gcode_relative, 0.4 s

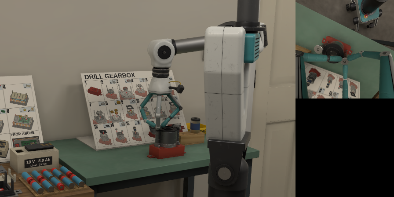R 304 -382 83, 0 0 -100, 72 69 0, 18, tips 0 -16 166, 14 7 167, -13 9 167. Base. Camera -153 1188 500, 30 -94 -18, -95 -31 4

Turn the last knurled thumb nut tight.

G91 G1 X-0.3 Y-0.3 Z-1.0 A-0.1 B-0.1 C12.5 S19.3
M100 (thumb) 0.0 -5.3 2.1
M100 (index) 11.6 0.5 5.0
M100 (middle) -7.2 7.7 4.1
